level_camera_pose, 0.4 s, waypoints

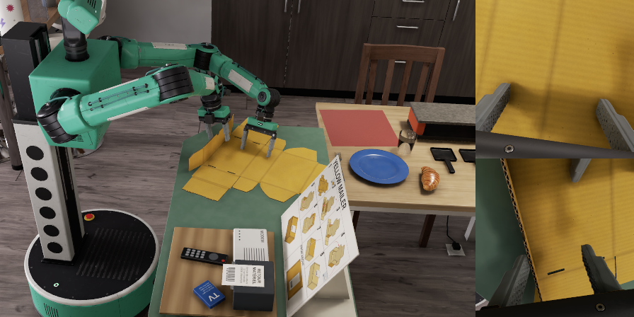R -25 1117 1698, 20 97 -10, 88 -23 -42, 60. L 119 1191 1725, -19 90 -39, -90 0 44, 99. Base. Camera 1208, 2 58 81, 100 -4 0
R494779675520597490588477458060 L530798681481590461410500544099 B500500500

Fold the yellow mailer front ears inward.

R473775669516598492589482458060 L530800681480590462410499544100
